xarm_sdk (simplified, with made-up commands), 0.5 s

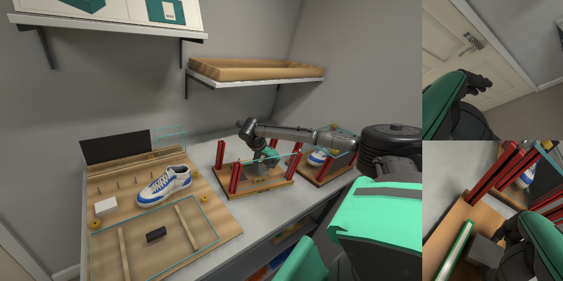R 374 -611 41, -5 0 -100, -40 -92 2, 22, tips 14 22 124, 15 72 125, 6 45 63, -10 43 56, -22 42 51. L 444 286 371, 0 1 -100, -100 0 0, 96, tips 15 12 123, 21 -106 124, 4 -106 125, -13 -107 122, -28 -104 102. Base. Head -42 26. Camera 128 -61 492, 61 -60 -52, -66 -75 9
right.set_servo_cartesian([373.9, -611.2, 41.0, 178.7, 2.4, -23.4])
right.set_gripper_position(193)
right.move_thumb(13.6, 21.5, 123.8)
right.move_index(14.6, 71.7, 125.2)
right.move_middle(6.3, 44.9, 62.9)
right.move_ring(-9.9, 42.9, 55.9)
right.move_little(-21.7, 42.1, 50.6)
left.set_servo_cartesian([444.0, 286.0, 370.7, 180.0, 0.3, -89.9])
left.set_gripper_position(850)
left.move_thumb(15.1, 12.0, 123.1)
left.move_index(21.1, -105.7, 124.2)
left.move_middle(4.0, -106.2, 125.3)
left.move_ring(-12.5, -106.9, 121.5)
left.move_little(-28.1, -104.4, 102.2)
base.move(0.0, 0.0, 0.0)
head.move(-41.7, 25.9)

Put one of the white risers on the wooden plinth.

right.set_servo_cartesian([373.6, -611.3, 38.8, 178.9, -0.1, -23.4])
right.set_gripper_position(60)
right.move_thumb(17.2, 31.7, 122.8)
right.move_index(15.8, 59.8, 123.2)
right.move_middle(6.3, 44.4, 63.5)
right.move_ring(-10.0, 43.1, 55.8)
right.move_little(-21.2, 41.7, 50.9)
left.set_servo_cartesian([444.6, 285.5, 370.6, 180.0, 0.3, -89.9])
base.move(0.0, -0.2, 0.0)
